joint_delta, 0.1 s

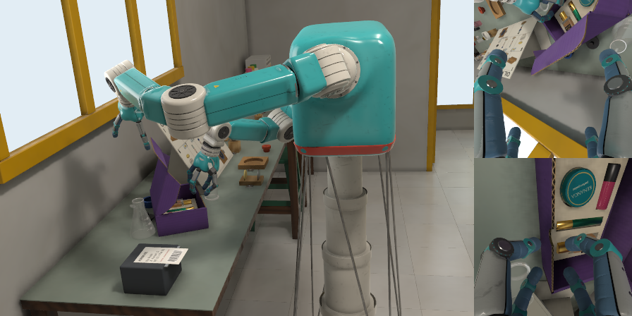R joints 31 7 -43 92 10 -95 73, 456 -63 78, 36 -1 -93, 86 -37 34, 43, tips 0 -28 123, 28 0 123, 0 28 123, -28 0 123. L joints 70 45 -53 82 101 -64 -17, 560 94 331, 14 -65 -75, -43 64 -64, 126, tips 0 73 123, 73 0 123, 0 -73 123, -73 0 123. Torso joints 558. Base. Camera -6 1446 685, 20 -93 -31, -98 -19 -8

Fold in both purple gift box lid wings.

R494500496476493530498500t500499500i501500500m500500500r500500500 Lt500501500i500500500m500500500r500500500 B500500500
